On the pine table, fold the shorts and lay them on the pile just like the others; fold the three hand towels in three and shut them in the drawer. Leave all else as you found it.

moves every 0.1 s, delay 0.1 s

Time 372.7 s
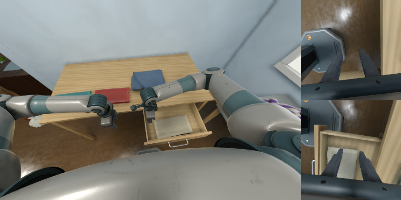C558 R499664315501600500484500599046e581593341 L442665306501600500483500599046e362582289 E491557

hold
hold
hold
hold
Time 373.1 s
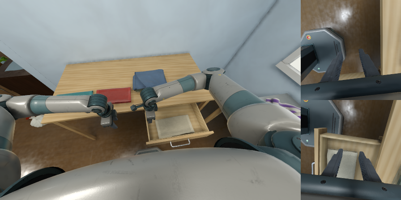C558 R498664315500600500484500599046e579593340 L441664306501600500483500599046e360582289 E491557

hold
R483498512501500500503 L483499513501500500503
R468498526502501500506 L468497527502501500506
R456497537 L455496539
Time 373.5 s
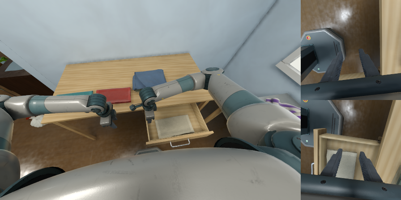C558 R496664317500600500484500599052e578593341 L439664307501600500484500599052e359581288 E491557

R451497540503501501503 L450497543503501500503
R452497539503501501500 L451497543503501501500
R454497538503501501503 L453497541504501501503
R457497537503501501500 L457497539
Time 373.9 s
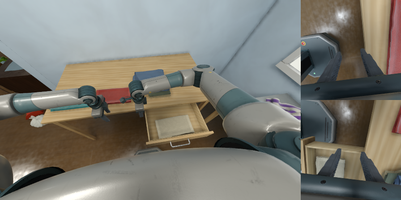C558 R481664329500600502485498599058e566591343 L424664320500600502485498599058e352575281 E491557

R460498536504501501503 L459498538503501501503
R462498535 L462498536503501501500
R464498533504501501503 L464498535504501501503e495489496
R467498532 L467498533504501501500e497491498
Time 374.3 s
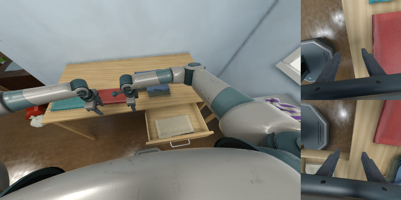C558 R468663340500600505486495599064e554589344 L411664332500600505486495599064e349571277 E491557

R470499530504501501500 L469499532504501501500
R474501529 L472500530
R476504527503501501500 L475503529503501501500
R478508526503500501500 L478507527
